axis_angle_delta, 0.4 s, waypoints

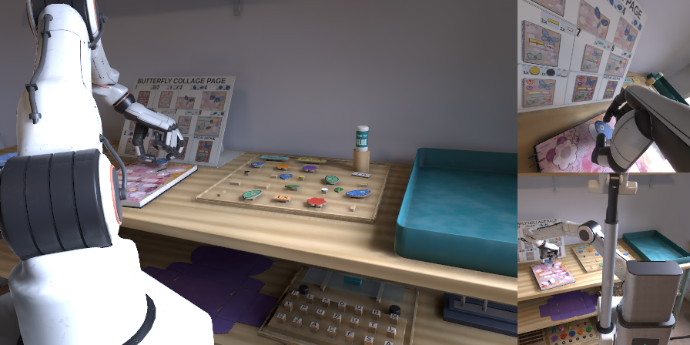R 527 530 32, 0 -1 -100, 87 -50 0, 16, tips 24 40 155, 25 91 156, 9 64 89, -15 61 79, -31 60 72. Base. Camera -88 -465 353, 69 66 -31, 68 -73 -4

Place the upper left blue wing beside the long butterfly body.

position: -0.1 0.7 -1.0; rotation: 0.96 0.24 0.14 0.6; gripper: 0.0; thumb: 0.1 0.5 -0.2; index: 0.1 -0.5 -0.2; middle: 0.0 0.0 0.0; ring: 0.0 0.1 0.0; little: 0.1 0.0 0.0
base: 0.0 0.0 0.0
